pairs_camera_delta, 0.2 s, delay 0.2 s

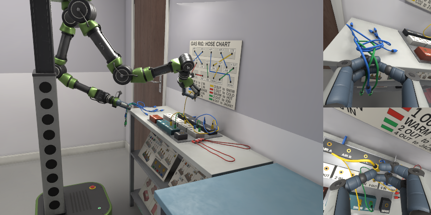R 191 -55 1468, 49 80 36, 70 -11 -71, 0, tips 0 -9 128, 12 11 131, -12 0 129. L -217 3 1791, 87 37 32, 32 5 -95, 0, tips 0 3 129, 12 -2 131, -12 -3 130. Base. Camera 1334, 3 -97 -24

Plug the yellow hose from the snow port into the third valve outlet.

R: position x=+33 y=+26 z=-79 rotation rx=+17.7 ry=+18.4 rz=+6.3 thumb thumb_x=+0 thumb_y=+3 thumb_z=-3 index index_x=+0 index_y=-5 index_z=-2 middle middle_x=+0 middle_y=-1 middle_z=-1 | L: position x=+0 y=+0 z=+0 thumb thumb_x=+0 thumb_y=-6 thumb_z=-4 index index_x=+0 index_y=+5 index_z=-3 middle middle_x=+0 middle_y=+5 middle_z=-3 | base forward=+0 left=+0 turn_left=+0.0
